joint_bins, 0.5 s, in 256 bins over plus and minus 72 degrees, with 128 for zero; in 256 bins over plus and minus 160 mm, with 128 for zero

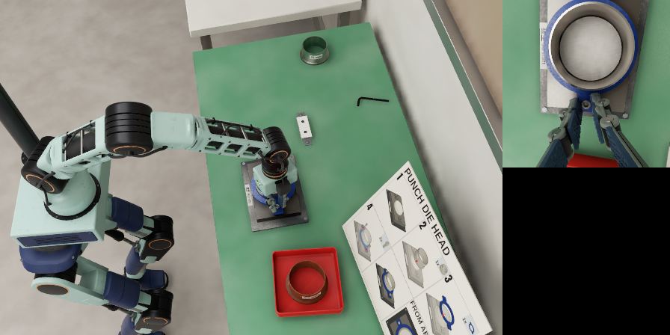R joints 23 44 29 94 -26 50 81, 562 -22 67, -1 0 -100, 90 43 -1, 16. Torso joints 340. Base. Camera 561 -768 1446, -4 53 -85, 100 -5 -8

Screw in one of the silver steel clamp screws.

144 136 152 128 105 136 30 30 128 128 128 128
